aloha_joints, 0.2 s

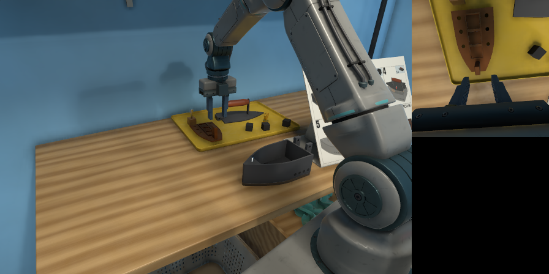R joints 9 36 -6 87 4 58 -1, 610 -130 102, -1 0 -100, -27 -96 0, 40. Torso joints 468. Base. Camera -49 436 467, 70 -55 -46, -62 -79 0
[0.164, 0.628, -0.100, 1.521, 0.070, 1.008, -0.013, 0.36, 0.468, 0.000, 0.000, 0.000]

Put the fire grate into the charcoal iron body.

[0.161, 0.656, -0.101, 1.491, 0.075, 1.003, 0.001, 0.36, 0.469, 0.000, 0.000, 0.000]
